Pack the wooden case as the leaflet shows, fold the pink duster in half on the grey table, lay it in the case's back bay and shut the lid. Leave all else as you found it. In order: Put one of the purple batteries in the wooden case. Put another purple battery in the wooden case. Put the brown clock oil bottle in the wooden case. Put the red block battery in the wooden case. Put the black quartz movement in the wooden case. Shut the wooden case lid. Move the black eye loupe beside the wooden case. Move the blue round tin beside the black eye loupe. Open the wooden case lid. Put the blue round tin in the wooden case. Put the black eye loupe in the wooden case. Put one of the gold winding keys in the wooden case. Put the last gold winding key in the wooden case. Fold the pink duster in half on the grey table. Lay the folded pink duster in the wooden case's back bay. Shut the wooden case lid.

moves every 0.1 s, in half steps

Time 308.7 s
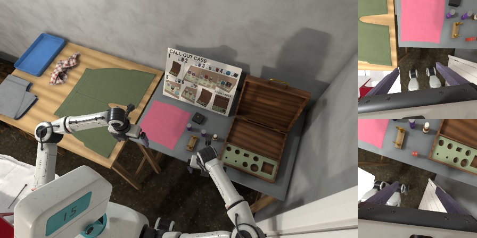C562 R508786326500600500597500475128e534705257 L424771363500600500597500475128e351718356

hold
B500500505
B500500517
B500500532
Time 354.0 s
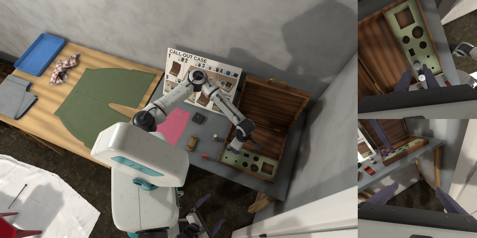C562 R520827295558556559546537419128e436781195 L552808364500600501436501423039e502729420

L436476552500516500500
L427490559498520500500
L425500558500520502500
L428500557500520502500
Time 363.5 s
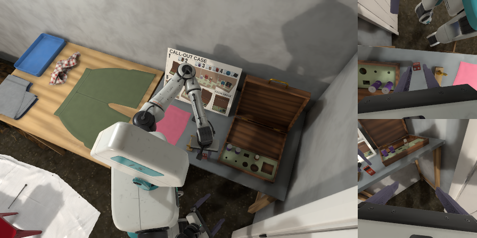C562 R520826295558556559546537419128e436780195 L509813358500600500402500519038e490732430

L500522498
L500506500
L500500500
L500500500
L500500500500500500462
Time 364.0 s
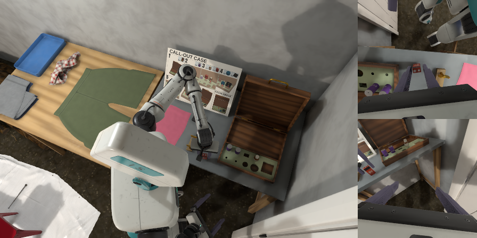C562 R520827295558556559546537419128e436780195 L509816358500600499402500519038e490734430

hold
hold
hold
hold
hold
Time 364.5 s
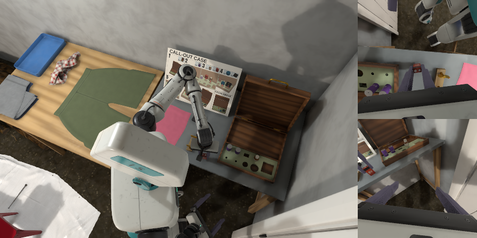C562 R520827295558556559546537419128e436780195 L509816358500600499402500519025e490734430

L500496500
L502470500
L508440499500502500500
L530426499502504500500
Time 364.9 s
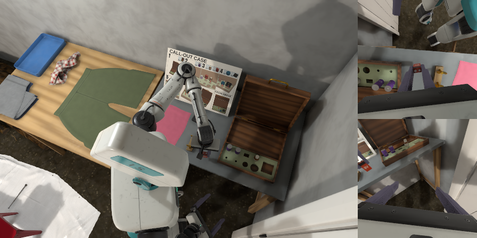C562 R520826295558556559546537419128e436780195 L510807358500600499402500520025e490731430

L558426500502506500500
L585450499500510500500
L601476499500512500500
L609492500500512500500e537490470
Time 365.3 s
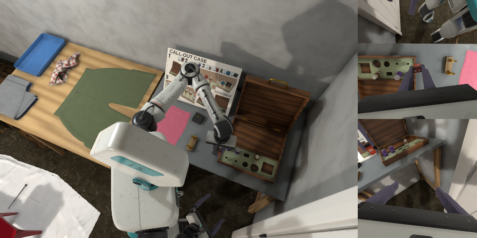C562 R520827295558556559546537419128e436780195 L526798358499600500404499527025e495726426

L611498500500514498500e538496468
L611500500500514496500e538500464
L611502500500512496500e543500454
L606510501500512498500e541502452
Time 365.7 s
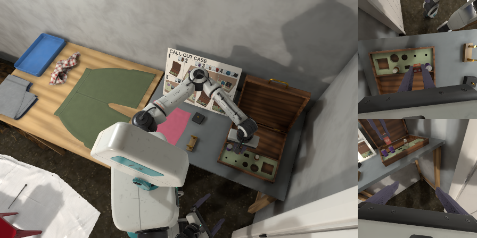C562 R520827295558556559546537419128e436781195 L551797358499600500407499536025e505725417

L597518500500510498500
L560538500500506496500
L520552502
L502538502
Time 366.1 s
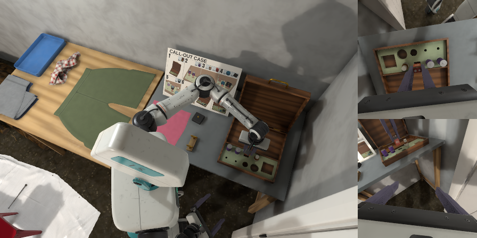C562 R520827295558556559546537419128e436781195 L564806358500600500409500541025e510729410

hold
hold
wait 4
L500514502
L498526502500502502500
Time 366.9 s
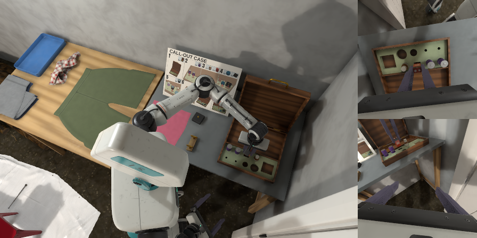C562 R520827295558556559546537419128e436781195 L564807358501600500409501541025e510730410

L498528502
L500522500
L500518500
L500516500
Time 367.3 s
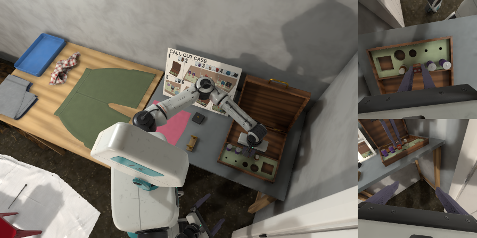C562 R520827295558556559546537419128e436781195 L564813358500600499409500542025e510733410

L500510500
hold
hold
L500500500500500500510
L500500500500500500509
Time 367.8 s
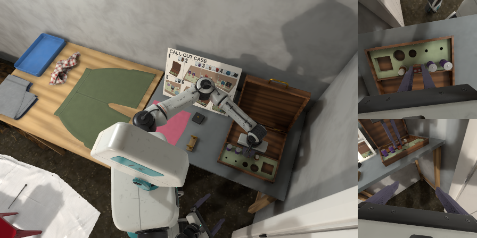C562 R520827295558556559546537419128e436781195 L564814358500600500409500542025e510733409

hold
hold
hold
hold
L498484502
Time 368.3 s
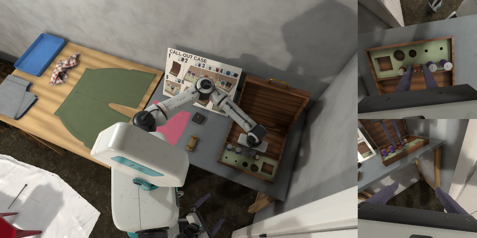C562 R520827295558556559546537419128e436781195 L564814358500600500409500542034e510733409

L495458506
L480446522
L453458545e458470556
L433476563
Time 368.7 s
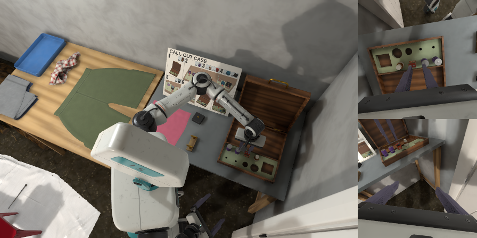C562 R520827295558556559546537419128e436781195 L559804363500600500409500541034e505728416

L424490572
L424500574
L424502574
L422502574
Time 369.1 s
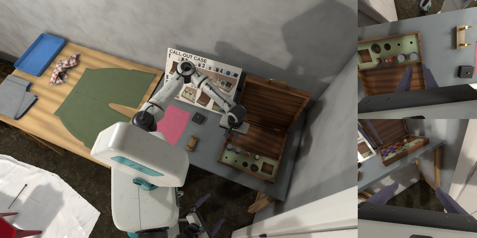C562 R520827295558556559546537419128e436781195 L542803379501600499409501541034e488727432

L422500574
L424500574502500500500
L423502576
L424502574
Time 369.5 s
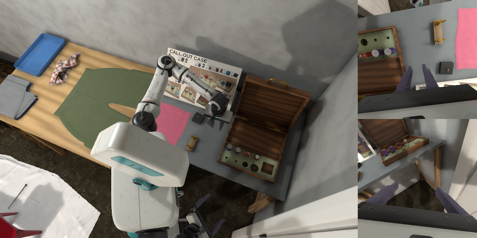C562 R520827295558556559546537419128e436781195 L527803394501600500409501541034e465728441

L424500574
L424500574
L426500573
L439510560
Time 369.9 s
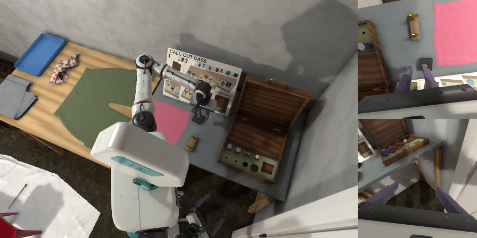C562 R520827295558556559546537419128e436781195 L510803410501600500409501541034e439728443

L464530534
L484532514
L495516506
hold
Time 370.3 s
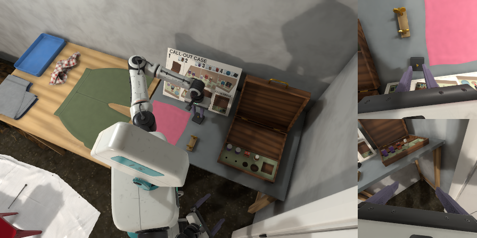C562 R520827295558556559546537419128e436781195 L503808417501600500409500542034e433728442

hold
hold
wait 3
L500518500500498500486
L500534498500498502500
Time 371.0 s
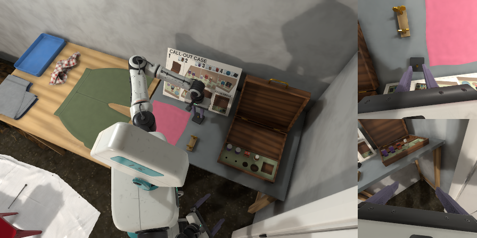C562 R520827295558556559546537419128e436781195 L503811417500600500409500541034e434728442

L500538498
L500534500
L498520500
L500506500
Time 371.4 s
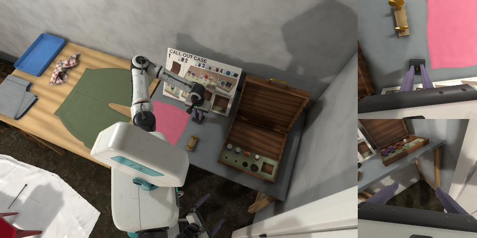C562 R520827295558556559546537419128e436781195 L503817417499600500409499541020e436728443

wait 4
L500500500500500500480
hold
hold
hold
